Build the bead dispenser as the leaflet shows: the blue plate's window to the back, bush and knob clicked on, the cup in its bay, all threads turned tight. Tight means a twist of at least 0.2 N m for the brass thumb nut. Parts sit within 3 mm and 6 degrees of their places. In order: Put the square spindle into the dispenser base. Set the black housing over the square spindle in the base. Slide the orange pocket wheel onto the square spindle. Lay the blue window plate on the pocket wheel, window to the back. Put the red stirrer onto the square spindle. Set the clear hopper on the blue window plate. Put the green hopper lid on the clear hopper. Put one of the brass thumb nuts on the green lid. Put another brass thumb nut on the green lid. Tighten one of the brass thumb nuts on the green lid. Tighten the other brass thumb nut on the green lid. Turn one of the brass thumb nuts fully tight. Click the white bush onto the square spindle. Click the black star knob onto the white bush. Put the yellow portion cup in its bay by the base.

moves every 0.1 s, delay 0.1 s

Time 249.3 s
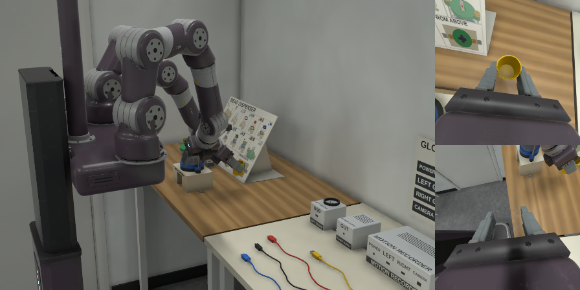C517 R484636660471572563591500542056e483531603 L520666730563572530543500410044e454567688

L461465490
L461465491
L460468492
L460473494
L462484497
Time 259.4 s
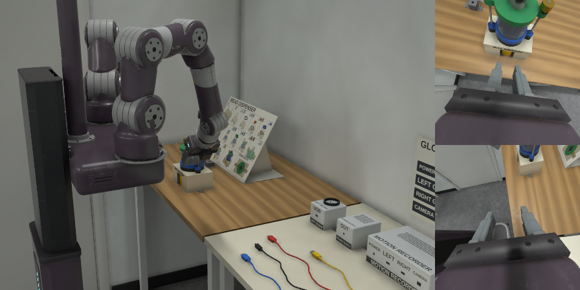C517 R484636660472572563591500541056e483531603 L446661739563572529542500409026e410551708

done
